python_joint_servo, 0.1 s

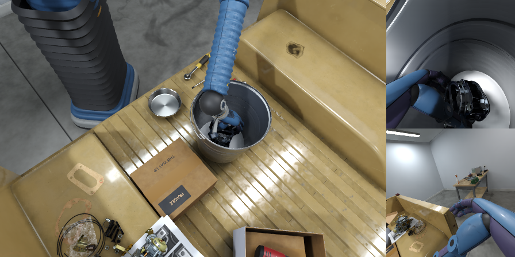R joints 83 44 -47 136 -129 89 -53, 586 -52 535, 40 76 -51, 89 -46 1, 116, tips 15 -27 139, 23 111 142, 6 111 142, -11 111 137. L joints -39 108 15 93 75 -74 123, 587 786 71, 4 -15 -99, 23 -96 15, 90, tips 15 8 145, 23 -96 142, 6 -98 143, -11 -94 138. Torso joints 340. Camera 1036 641 1016, -43 2 -90, -6 100 6
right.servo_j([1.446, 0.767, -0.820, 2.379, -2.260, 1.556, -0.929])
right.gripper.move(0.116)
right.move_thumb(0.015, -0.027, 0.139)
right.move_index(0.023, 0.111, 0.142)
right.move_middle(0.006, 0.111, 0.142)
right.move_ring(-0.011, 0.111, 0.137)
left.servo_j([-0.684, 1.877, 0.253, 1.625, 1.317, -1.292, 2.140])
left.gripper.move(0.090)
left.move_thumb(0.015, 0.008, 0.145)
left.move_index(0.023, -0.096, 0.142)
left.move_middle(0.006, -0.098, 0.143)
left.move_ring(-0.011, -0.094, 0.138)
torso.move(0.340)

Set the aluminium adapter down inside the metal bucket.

left.servo_j([-0.690, 1.877, 0.254, 1.625, 1.316, -1.286, 2.142])
left.gripper.move(0.076)
left.move_thumb(0.018, -0.030, 0.148)
left.move_index(0.019, -0.068, 0.140)
left.move_middle(0.006, -0.084, 0.141)
left.move_ring(-0.009, -0.086, 0.138)
